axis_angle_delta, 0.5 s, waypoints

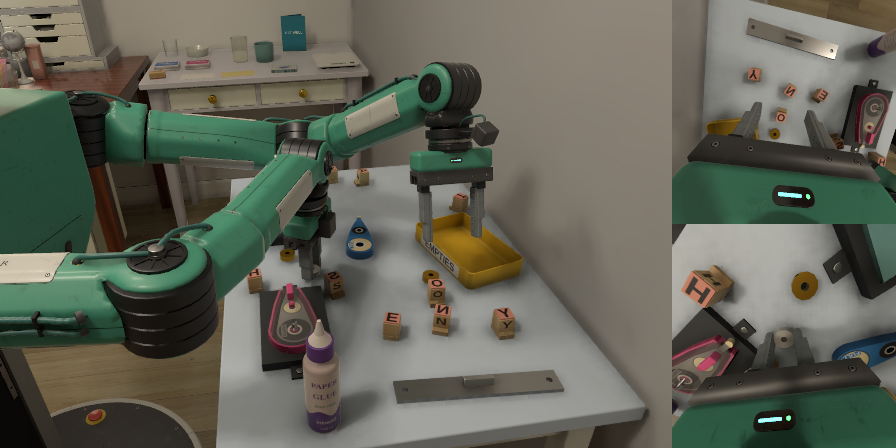R 498 234 18, 1 0 -100, 9 100 0, 28. L 738 185 153, 12 -33 -94, -93 -37 1, 64. Base. Camera 734 -500 560, -21 84 -51, 97 24 -2

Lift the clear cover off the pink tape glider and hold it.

right position: 0.0 0.0 0.7; gripper: 4.0
left position: 0.0 0.0 0.0
base: 0.0 0.0 0.0
